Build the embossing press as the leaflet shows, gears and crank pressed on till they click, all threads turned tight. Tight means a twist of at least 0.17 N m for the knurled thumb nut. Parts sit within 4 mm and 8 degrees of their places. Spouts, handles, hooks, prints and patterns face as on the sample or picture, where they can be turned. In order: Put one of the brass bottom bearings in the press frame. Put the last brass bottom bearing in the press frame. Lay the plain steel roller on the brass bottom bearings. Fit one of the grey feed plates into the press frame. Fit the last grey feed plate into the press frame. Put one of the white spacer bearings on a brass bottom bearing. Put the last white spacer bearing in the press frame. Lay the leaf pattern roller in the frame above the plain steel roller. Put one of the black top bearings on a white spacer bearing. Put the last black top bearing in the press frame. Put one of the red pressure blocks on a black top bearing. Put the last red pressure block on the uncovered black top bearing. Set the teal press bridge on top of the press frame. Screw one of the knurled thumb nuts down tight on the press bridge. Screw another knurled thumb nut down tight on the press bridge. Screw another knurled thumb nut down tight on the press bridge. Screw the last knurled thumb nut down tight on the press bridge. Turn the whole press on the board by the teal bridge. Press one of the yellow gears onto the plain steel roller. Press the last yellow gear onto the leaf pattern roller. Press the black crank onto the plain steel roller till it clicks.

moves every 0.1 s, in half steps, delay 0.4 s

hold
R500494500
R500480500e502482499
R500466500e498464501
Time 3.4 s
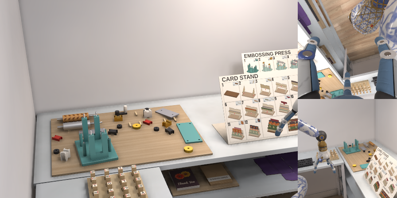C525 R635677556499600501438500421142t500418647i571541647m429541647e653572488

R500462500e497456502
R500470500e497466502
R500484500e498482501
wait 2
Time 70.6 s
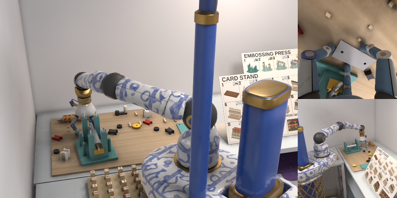C525 R431727649499600500594501535072t500456647i538522647m463522647e473642582

Rm495501501
R500504500i499502501
R499504503m494501501
Ri498501501
Ri499501500
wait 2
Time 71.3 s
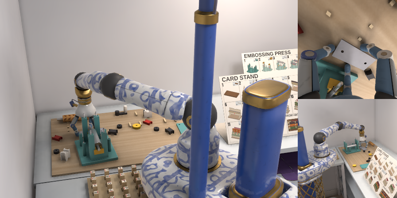C525 R431727648499600500594501535072t500456647i539522647m464522646e472642581

R502508499t500505494i496498494m503498494
R502512499m504498494
R500514500t500505494i495497494m505497494
R500510500t500501499i495497494m506497494
Rt500499502i494496494m506497494
Rt500501501i498499500m502499500
Rt500504500i496498501m504498501
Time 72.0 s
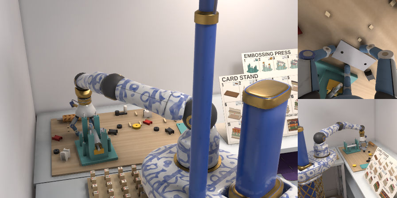C525 R431728649499600500594501535067t500460642i536521642m464521643e473643582

Rt500506499i493497501m506497501
Rt500505499i494497500
hold
hold
hold
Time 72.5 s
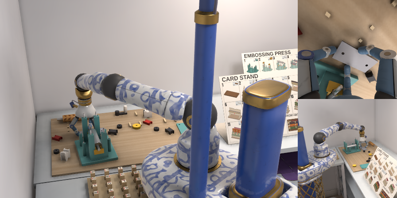C525 R431729649498600500594502535060t500461641i533518638m468518638e473643582

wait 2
R501504502
R503502501
R502496499
R500492500
R501486502i493498498m506498498
R501480502
R502470499
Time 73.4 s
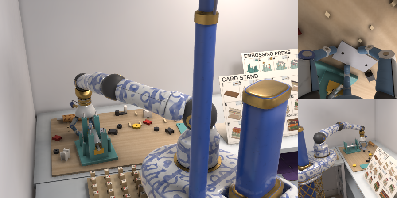C525 R431728649499600500594501535058t500462641i532517639m468518639e473643582

R500458500
R500438500
R500422500
R501406497
R502396496500496500500
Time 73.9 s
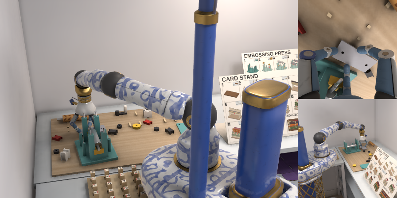C525 R431724649499600500594501535055t500466640i532517639m468517639e473640581

R508394490499486498500e506450481
R515402480499476498500
R527432465500458500500
R536462451500442500500
R542484444499436498500
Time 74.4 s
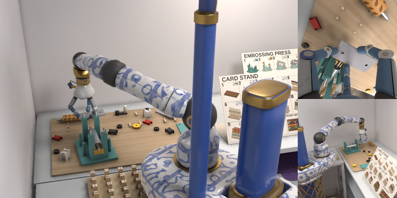C525 R431701648499600500593501536055t500466640i532517639m468516639e474627579

R542496444501434497500
R542502444501434497500
R542500444499434498500
R540500446499434498500e522452458
R540500446499434498500
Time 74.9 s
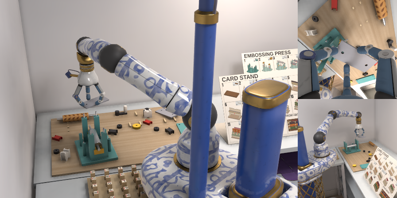C525 R439685638498600500570501572055t500466640i532517639m468516639e475609566

R542500444499434498500
R541502447499436498500
R538516449501440497500
R533536456501448497500
R519560475499468498500
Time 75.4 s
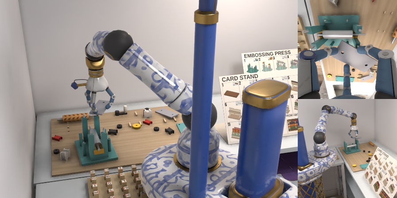C525 R450686623499600501514500599055t500466640i532517639m468516639e481594553

R505574494e476528514
R500564500e473530514
R499542498e482520510
R502520499e492510506
R501508502
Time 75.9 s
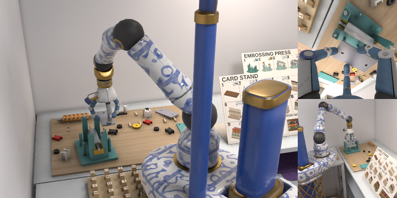C525 R460693611499600501465499594055t500466640i532517639m468516639e488586549

hold
R500500500
hold
hold
hold
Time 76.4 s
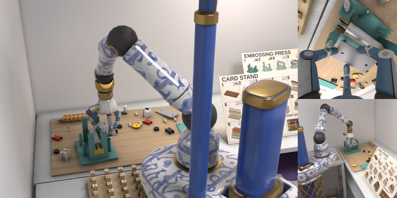C525 R460704611500600500465500594055t500466640i532517639m468516639e484591552

R498510501496500498500
R498522501492502496500
R498524501493502497500
R500518500
R502510499
R500504500
hold
